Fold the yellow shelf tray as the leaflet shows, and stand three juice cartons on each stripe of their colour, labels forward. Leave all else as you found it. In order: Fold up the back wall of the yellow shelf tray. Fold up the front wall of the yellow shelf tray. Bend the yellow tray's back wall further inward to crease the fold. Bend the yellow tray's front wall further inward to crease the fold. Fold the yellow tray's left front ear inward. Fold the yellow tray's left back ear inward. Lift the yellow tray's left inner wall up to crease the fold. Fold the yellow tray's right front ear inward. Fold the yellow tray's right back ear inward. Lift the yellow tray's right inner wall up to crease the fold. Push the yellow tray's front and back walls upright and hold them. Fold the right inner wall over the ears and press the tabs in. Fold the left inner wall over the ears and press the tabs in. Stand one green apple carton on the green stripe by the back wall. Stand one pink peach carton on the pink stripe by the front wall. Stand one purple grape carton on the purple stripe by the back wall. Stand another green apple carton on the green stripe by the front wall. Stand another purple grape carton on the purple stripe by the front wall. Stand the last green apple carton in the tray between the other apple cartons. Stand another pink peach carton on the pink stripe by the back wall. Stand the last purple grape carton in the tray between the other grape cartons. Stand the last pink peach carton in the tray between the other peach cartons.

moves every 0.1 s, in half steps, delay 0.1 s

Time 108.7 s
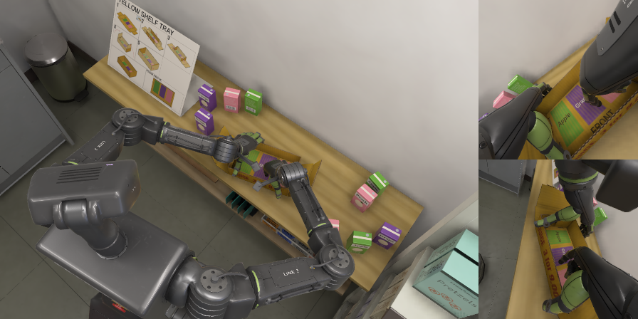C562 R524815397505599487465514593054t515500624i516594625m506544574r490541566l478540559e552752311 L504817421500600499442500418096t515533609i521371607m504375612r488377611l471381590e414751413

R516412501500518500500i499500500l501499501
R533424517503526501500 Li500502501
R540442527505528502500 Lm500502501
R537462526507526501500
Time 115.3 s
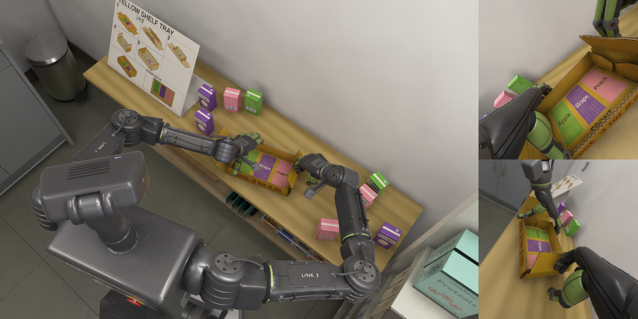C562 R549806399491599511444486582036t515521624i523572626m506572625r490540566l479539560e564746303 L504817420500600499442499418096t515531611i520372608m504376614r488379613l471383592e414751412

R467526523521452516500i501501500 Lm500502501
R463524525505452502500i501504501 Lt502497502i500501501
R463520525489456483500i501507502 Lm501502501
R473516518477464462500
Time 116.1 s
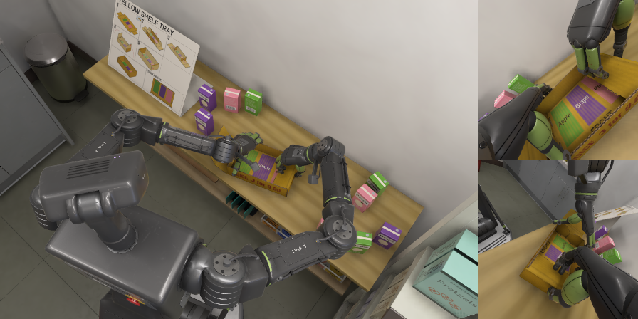C562 R539814407505600498408506538033t516522624i524571625m507570625r490540566l479539560e556750330 L504817421500600499442499418096t514530612i520372609m504376614r488380613l471383592e414751412

R497512499486498467500r500500498l500500498
R497506499492498479500m500501500 Lt500497502
Rt500505499r500500498
Rt500508498i500497499m500497499r500501498l501500498 Lt499497502
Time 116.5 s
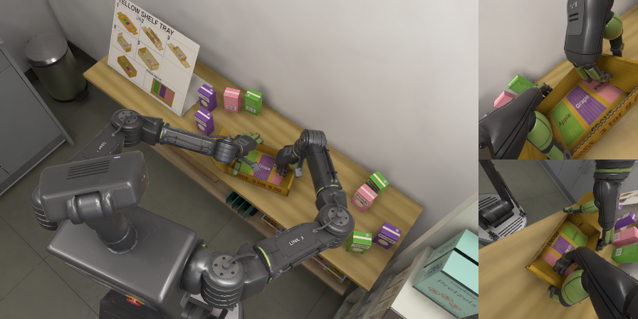C562 R540817407529595488412531534028t515525624i523568625m506568624r490540564l478539558e554746335 L504817420500600499442499418096t515530612i521373609m504377614r488380613l471384593e414751412

Rt500509498i500496499m500496499r500501498
Rt501510498m500495499r500501498l500501498
Rt501511498m500494499r500501498
Rt501512498i499497500r500501498l500501498
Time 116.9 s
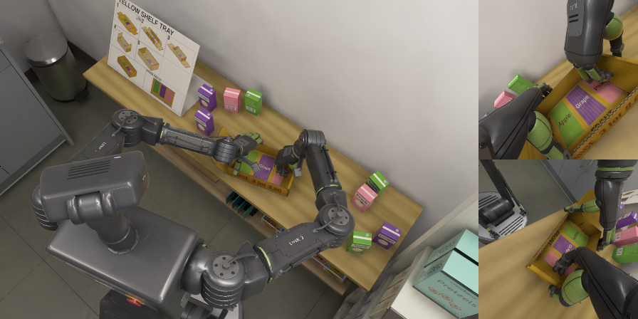C562 R541817407530595489412532534025t515527624i523566625m507568624r490541562l479540556e554746335 L504817420500600500442499418096t515530612i521373609m504377614r487380613l471384593e414751412

Rt501513497i499496499m499494498r500500498 Lt500498501r501502501
Rt501513497i500495499m499494498r499500497l500501498
Rt500509498i500498500m500496499l500501498 Li500501501m500502501
Rt500506499i500500501m500499500r500501497l500501498
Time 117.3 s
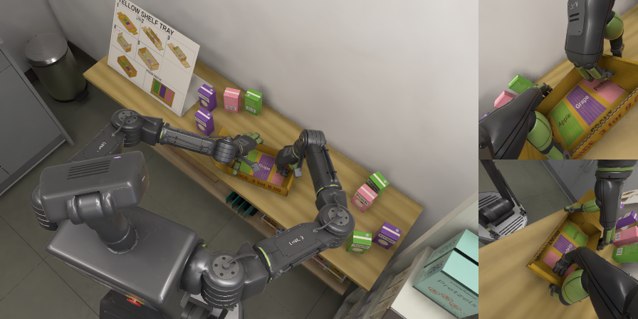C562 R541817406530595489412532534020t516529624i523564624m506564624r490541559l478541554e554746335 L504817421500600500442500418096t514530612i521373609m504377614r488381614l471384593e414751412

Rt500504500i500502501m500500501r500501498 Lt501497502
Rt500509498i500499500m500498500r500501500l501499500
R497500499t501520493i499493497m500493497r500500502l501499501
R499500498t501522492 Lm500502501
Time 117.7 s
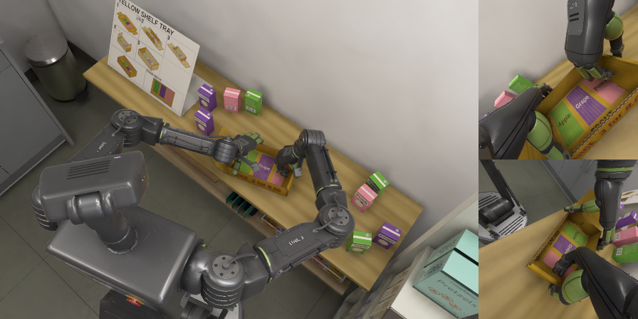C562 R541816407530595489412532534021t516529624i523564625m506564624r490542557l478541552e554746335 L504817421500600500442500418096t514530612i520373610m504377615r488381614l471384593e414751412

R498498496t501523492i499491497m500490496l500500501 Lt500496502i500502501r500502501
hold
R493498499t502518494i500493499m499493498 Lt502496503
R493498499t502519493i499493498m499493498
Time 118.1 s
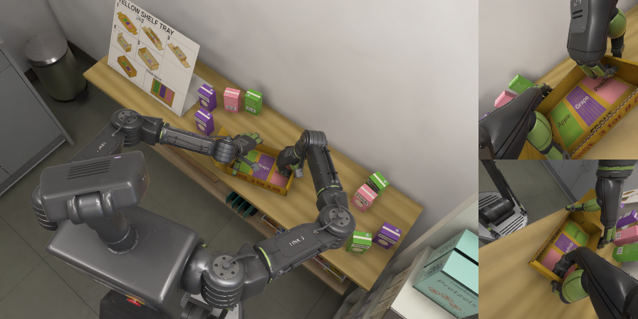C562 R542817406530595488412532534007t515537622i523559623m506559622r490542559l478541553e555746334 L504817421500600500442500418096t513530612i520374610m503378615r487381614l471384593e414751412

R495498498t502520492i499492498m499493498
Rt503522491i499491497m500491497 Lt503495503m501503501r501502501
Rt503523490i499490496m500490496r500500499 Lt503494503i500502501l500501501
Rt503525489i499489496m500489496l500500499 Lt503493504i500503502m501504502r501503502
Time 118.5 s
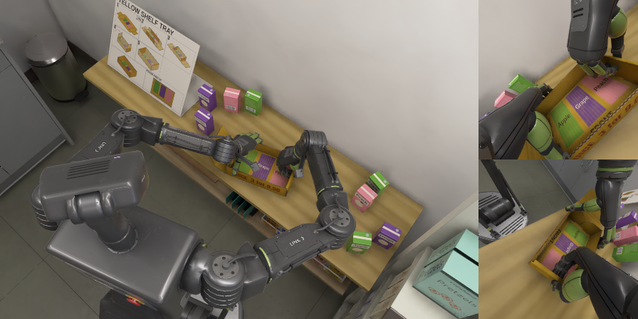C562 R542816406530595489412532534006t515537622i523558624m506558623r490542559l478541553e555746334 L503817421500600500442500418096t513529613i520374610m503378615r487381614l471384593e414751412

Rt503527488i498488496m499489495 Lt502493504
Rt503528487m499488495 Lt502492504i500504503m500505502r500504502l500501501
R496502497500500504500t503529486i498488495m499488494r500500499 Lt502491505r500505502
R498512496505502515500t503529487l500501499 Lt502490505m500505502
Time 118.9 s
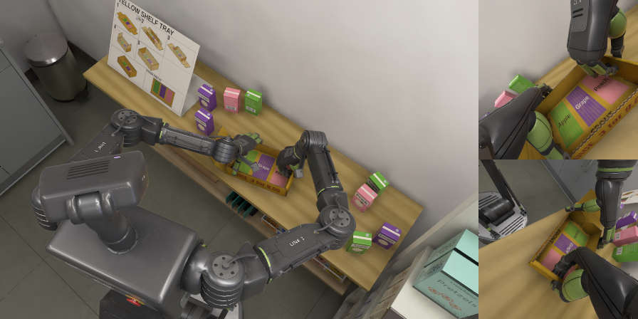C562 R542816406529595489412531534005t515537623i523557624m506557624r490542558l478541553e555746334 L503817421500600500442500418096t514528614i520374610m503378615r487382615l471385594e414751412

R500522496508502525500t503526489i499490496m499490495r500501498 Lt502489505i501505503m501506502
R503528496504500527500t502523490i499492497m499492497 Lt502488506
R503534496495500522500t503522491m500493497 Lt502487506r501505502l500501501
R501540497489502514500t503520492i498494498m500494498l501500499 Lt501486506i501506503m501507502
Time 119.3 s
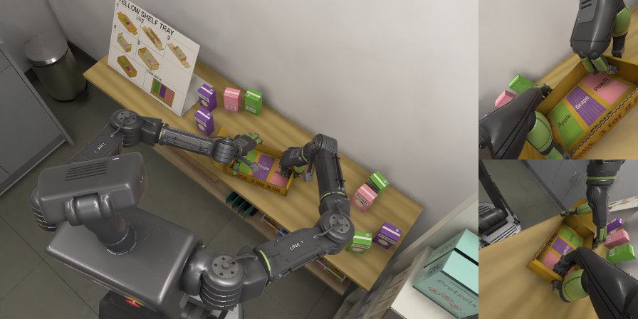C562 R542817406513599493408515536004t515537623i523556623m505555622r490543556l478542552e555749332 L503816420500600500442500418096t514527614i520375611m503379616r487382615l471386595e414751412

R501540497487502506500t501514495i499496499m500496499 L501496502498498501500t501491504i500504503m500505502r501503502
R500528496t500504499i500499500m499499500l500500501 L495482503500490500500t500498501i500501501m500501501r500501500l500499499
R499514494496500502500t499499500i501502500m500502501l499500501 L493464504498486501500t500502499i500498499m500498499r499498499l500498498
R498510492t499497500i501504500m500504501 L492446502494488505500t500504498i499496496m499496497r499496497l500496496
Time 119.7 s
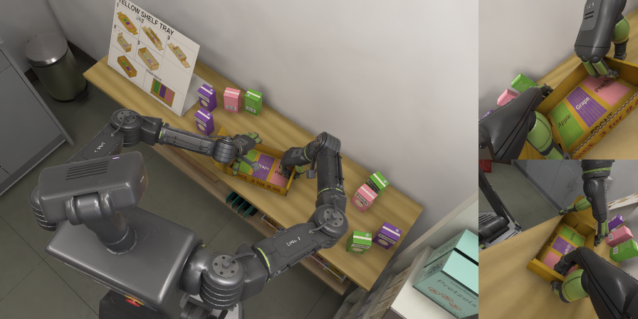C562 R542820406508599487408513536005t516535623i523555623m505555622r490543556l478542551e552751336 L503814420500600500446500416096t515527614i521375611m504378616r488381614l471387596e414751412

Ri500504501m500504501 L493442486486494509500t499508494m499493494r499491493l499492492
Ri500503500 L490452452478500513500t500507493i500497497m500493493r500492493l497489488
L487474433472500516500i501499499r500492493e519484497
L490504438472500516500e522498491
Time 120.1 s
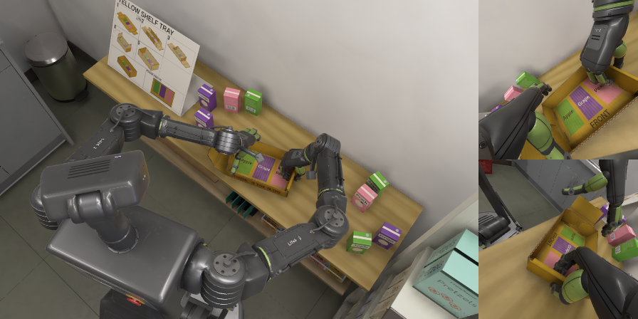C562 R542821406508599486408513536013t515532623i524560624m505559623r490543556l477542552e552752336 L501804414492599487449485415096t515536608i520370607m503371609r487373607l471380589e415746413

Rt500498501i500501502m501505503r500497510l502497508 L494536456478500513500
L494568478r501499499
Ri500502502 L495580494496500502500
R499502498500500500500t500508498i499500499m500498499r500500503l500500501 L497566499
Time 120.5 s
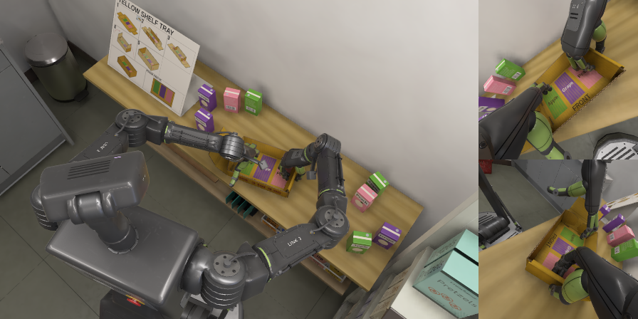C562 R542821406508599486408512536020t515528625i524562625m506564625r490540564l479539559e552752336 L500814406485595474451470418096t515536606i521370607m504370608r487369604l470378587e418749411

R499502498t501517495i499496498m500493497r500501498l500501498 L498544501
R498508496t502523493i499492497m499490496r500500497l501500497 L497524499
R498512496499500498500i499491497r500500497l501501497 L497510499
R499516498495500498500m500495498r500500497 L496508497
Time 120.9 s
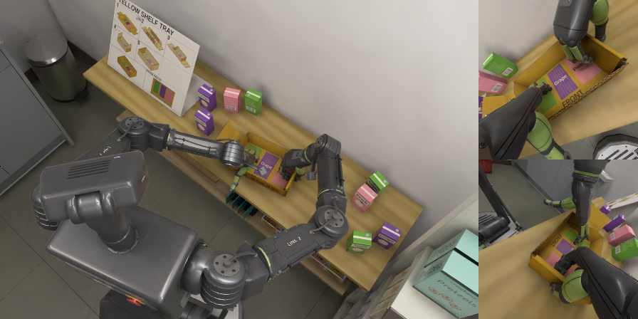C562 R542822406508599486408513536011t516533623i523560624m506558623r490542563l479539557e552752336 L500823406485596475451471418096t515536606i521370607m503369607r488369604l470378587e419755408

R499520498493502499500m500498499r500500497l500500498 Lm501501502
R500522500494502501500m501500500r500501498l500500498 Lm501502503
R500522500t499518494i500498500m500499500r500501498l500500498
Rr500501498l500501498 Lm501505505
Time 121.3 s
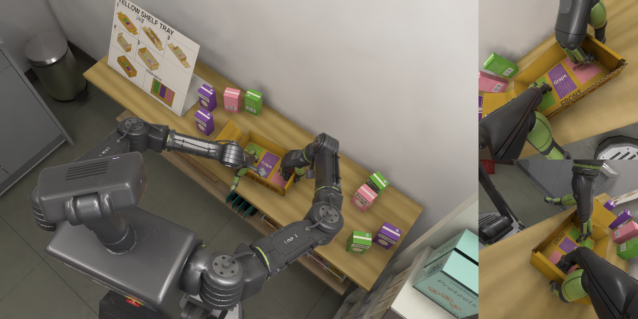C562 R542824406510598482408516536006t518535623i523556623m506555622r490544560l479540555e550753339 L500823406486596476451472417096t515536606i521370607m503366605r488369604l470378587e419755408

Rt497516494l500501498 Lm502506505
Ri500498499l500501498 Lm502507505
Rm500499499l500501498 Lm502508505
R498512496t497522491i499494498m500496498 Lm502509505
R498520496t499533483i498489495m499491495
